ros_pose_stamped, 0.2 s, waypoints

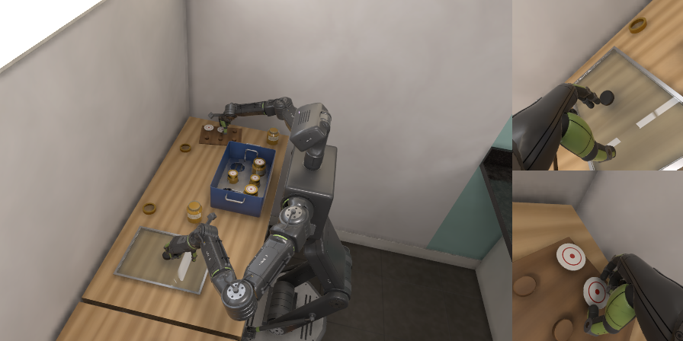R 514 -637 21, 0 0 -100, 48 -88 0, 29, tips 16 17 108, 16 77 109, 6 44 72, -10 40 64, -21 39 58. L 429 253 87, -1 0 -100, -100 9 1, 76, tips 15 -1 124, 23 -92 126, 6 -93 125, -10 -40 66, -22 -39 60. Base. Camera 88 1067 1348, 9 -73 -68, -98 -20 9
right_pose: {position: {x: 0.5137, y: -0.6373, z: 0.0213}, orientation: {x: -0.968, y: -0.249, z: 0.000, w: 0.000}}
right_gripper: {position: 0.0290}
right_thumb: {thumb_x: 0.0158, thumb_y: 0.0166, thumb_z: 0.1076}
right_index: {index_x: 0.0159, index_y: 0.0774, index_z: 0.1088}
right_middle: {middle_x: 0.0061, middle_y: 0.0439, middle_z: 0.0721}
right_ring: {ring_x: -0.0095, ring_y: 0.0402, ring_z: 0.0641}
right_little: {little_x: -0.0212, little_y: 0.0391, little_z: 0.0581}
left_pose: {position: {x: 0.4294, y: 0.2527, z: 0.0867}, orientation: {x: 0.674, y: -0.739, z: -0.002, w: 0.003}}
left_gripper: {position: 0.0762}
left_thumb: {thumb_x: 0.0146, thumb_y: -0.0013, thumb_z: 0.1243}
left_index: {index_x: 0.0234, index_y: -0.0923, index_z: 0.1257}
left_middle: {middle_x: 0.0065, middle_y: -0.0927, middle_z: 0.1253}
left_ring: {ring_x: -0.0098, ring_y: -0.0400, ring_z: 0.0663}
left_little: {little_x: -0.0215, little_y: -0.0394, little_z: 0.0597}
base: {forward: 0.0000, left: 0.0000, turn_left: 0.000}

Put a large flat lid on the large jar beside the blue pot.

right_pose: {position: {x: 0.5137, y: -0.6374, z: 0.0207}, orientation: {x: -0.968, y: -0.249, z: 0.001, w: 0.001}}
right_gripper: {position: 0.0140}
right_thumb: {thumb_x: 0.0159, thumb_y: 0.0205, thumb_z: 0.1064}
right_index: {index_x: 0.0160, index_y: 0.0734, index_z: 0.1066}
right_middle: {middle_x: 0.0060, middle_y: 0.0439, middle_z: 0.0691}
right_ring: {ring_x: -0.0095, ring_y: 0.0402, ring_z: 0.0611}
right_little: {little_x: -0.0202, little_y: 0.0391, little_z: 0.0551}
left_pose: {position: {x: 0.4295, y: 0.2523, z: 0.0868}, orientation: {x: 0.674, y: -0.739, z: -0.002, w: 0.003}}
left_gripper: {position: 0.0765}
left_thumb: {thumb_x: 0.0147, thumb_y: -0.0014, thumb_z: 0.1243}
left_middle: {middle_x: 0.0064, middle_y: -0.0929, middle_z: 0.1248}
left_ring: {ring_x: -0.0098, ring_y: -0.0396, ring_z: 0.0670}
left_little: {little_x: -0.0217, little_y: -0.0395, little_z: 0.0591}
base: {forward: -0.0001, left: 0.0001, turn_left: 0.000}
